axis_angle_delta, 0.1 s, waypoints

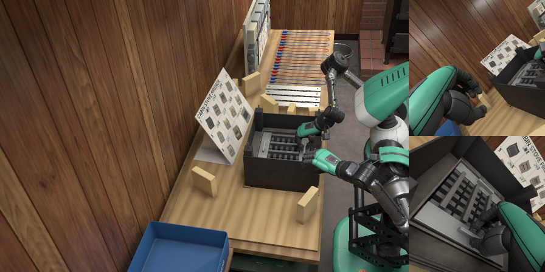R 408 61 136, 1 -11 -99, 100 -6 2, 2, tips 13 37 124, 23 54 126, 5 55 125, -10 43 56, -22 42 51. L 363 362 316, 48 -33 -81, -67 46 -58, 22, tips 15 -28 124, 20 -66 125, 4 -66 125, -13 -66 122, -27 -68 109. Base. Camera 350 1455 1360, 26 -73 -63, -96 -25 -11

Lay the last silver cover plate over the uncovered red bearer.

right position: -0.2 -0.1 -0.5; rotation: 0.09 -1.00 0.00 3.0; gripper: 0.0; thumb: 0.5 2.3 -1.0; index: -0.3 -1.4 -0.6; middle: 0.0 -1.0 -0.5; ring: 0.1 -0.1 0.0; little: 0.0 0.0 0.0
left position: 0.0 0.0 0.0; gripper: 2.1; thumb: 0.0 0.0 0.0; index: 0.0 0.0 0.0; little: 0.0 0.0 0.0
base: 0.0 0.0 0.0
